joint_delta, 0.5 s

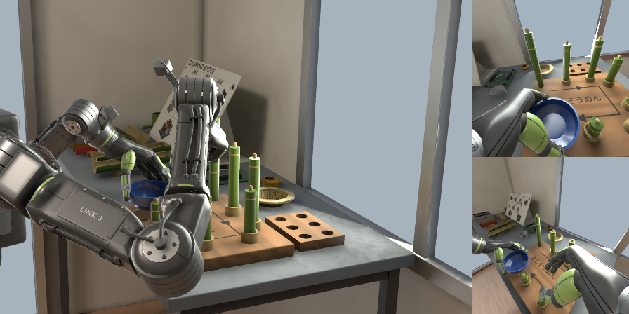R joints 45 67 -9 124 98 -82 50, 389 -221 216, -10 57 -81, 99 17 0, 34, tips 15 22 125, 24 71 126, 6 71 126, -10 40 66, -21 39 59. L joints 54 23 -51 124 38 -91 81, 440 -21 85, 0 -49 -87, -100 1 -1, 96, tips 15 12 123, 22 -111 122, 4 -105 125, -13 -100 121, -28 -99 105. Torso joints 250. Base. Camera -388 -1268 582, 63 73 -27, 76 -65 2

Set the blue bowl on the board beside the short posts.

R497501501500500501499500t500500500i500500500m499500500r500500500l500500500 L458527498514479559508494t498479502i498522506m501512501r500505501l500500500 B500500500
